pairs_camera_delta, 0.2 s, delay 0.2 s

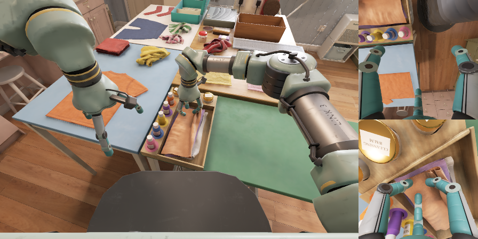R 41 -43 696, 4 62 78, 23 75 -62, 33, tips 0 -22 147, 22 13 146, -23 13 147. L -179 12 415, 0 62 79, 14 78 -61, 142, tips 0 82 146, 71 -41 146, -71 -41 147. Base. Head 0 52. Camera 554, 0 -62 -79

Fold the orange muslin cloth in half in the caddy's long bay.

R: position x=+1 y=+1 z=+1 grip=+1 index index_x=+0 index_y=+0 index_z=+0 middle middle_x=+0 middle_y=+0 middle_z=+0 | L: position x=+2 y=+0 z=+0 thumb thumb_x=+0 thumb_y=+1 thumb_z=+0 index index_x=+0 index_y=+0 index_z=+0 middle middle_x=+0 middle_y=-1 middle_z=+0 | base forward=+0 left=+0 turn_left=+0.0
